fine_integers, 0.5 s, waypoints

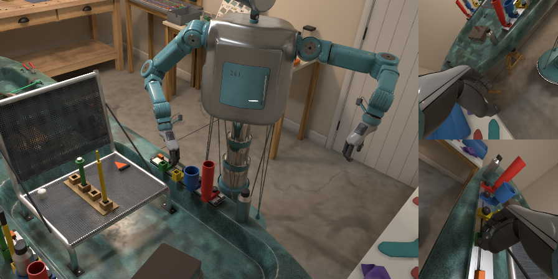R 326 -251 30, 0 0 -100, 82 57 0, 19, tips 21 29 124, 24 60 125, 6 65 125. L 363 459 245, -24 20 -95, -73 61 31, 40, tips 15 -19 124, 24 -74 125, 6 -74 126. Base. Camera 1652 124 1066, -82 -14 -55, -21 98 6
32611,-25079,2976,-14500,-27849,-50,1905,2081,2857,12419,2375,6029,12484,573,6495,12523,36329,45947,24543,12640,-26985,-4290,3979,1539,-1920,12439,2351,-7417,12539,603,-7380,12557,0,0,0

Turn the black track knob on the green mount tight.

32705,-25390,2979,-550,-31428,-5,2822,1907,2443,12431,2377,6572,12502,576,7025,12525,36395,45891,24522,12639,-26981,-4301,3972,1553,-1975,12403,2356,-7423,12537,596,-7316,12511,2,-7,3
